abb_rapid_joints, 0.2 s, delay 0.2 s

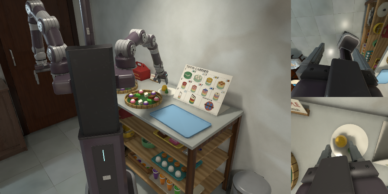R joints 38 73 23 53 1 1 -2, 519 -546 90, 38 -30 -87, -61 -79 0, 58. L joints 35 21 26 116 0 17 -20, 314 364 269, 0 0 -100, 27 -96 0, 94. Torso joints 887. Base. Camera -1199 -86 790, 89 -15 -43, -18 -98 -3
T_ROB_R: MoveAbsJ [37.9,73.3,23.3,53.3,1.2,1.0,-1.6], vmax, fine, tool0;
T_ROB_R: g_MoveTo 58.4;
T_ROB_L: MoveAbsJ [34.9,20.8,26.1,116.1,0.2,17.2,-19.6], vmax, fine, tool0;
T_ROB_L: g_MoveTo 94.0;
Set_torso [887.3];
Set_base [0.0,0.0,0.0];

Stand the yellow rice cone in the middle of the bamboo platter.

T_ROB_R: MoveAbsJ [38.2,73.9,23.0,53.1,0.1,0.3,-0.5], vmax, fine, tool0;
T_ROB_L: MoveAbsJ [34.9,20.8,26.2,116.1,0.1,17.2,-19.5], vmax, fine, tool0;
